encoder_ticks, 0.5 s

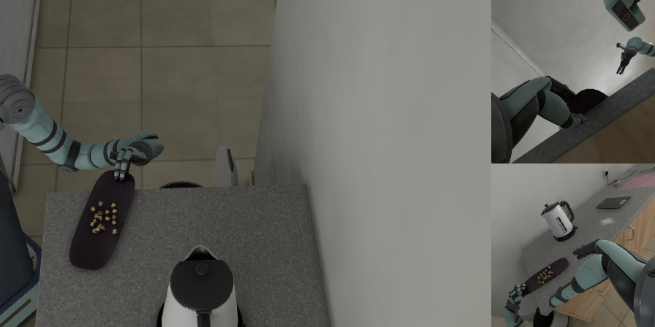R joints 110 82 -26 128 -108 86 -78, 459 -80 1111, 6 90 -43, 95 -18 -25, 81, tips 13 -10 103, 18 89 104, 3 90 105. L joints 31 19 36 115 149 -74 -38, 505 267 911, 48 -88 -4, -2 3 -100, 23, tips 13 -19 105, 18 -54 105, 4 -56 105. Torso joints 62. Camera 1292 -364 2316, -34 50 -80, 77 64 7
3300,2980,1749,3505,817,3026,1159,81,13,-10,103,18,89,104,3,90,105,2396,2269,2458,3355,3747,1204,1612,23,13,-19,105,18,-54,105,4,-56,105,62

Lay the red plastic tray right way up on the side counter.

3299,2980,1749,3505,817,3026,1159,81,13,-10,103,18,89,104,3,90,105,2413,2257,2437,3366,3708,1231,1611,11,13,-29,105,18,-57,105,4,-46,105,62
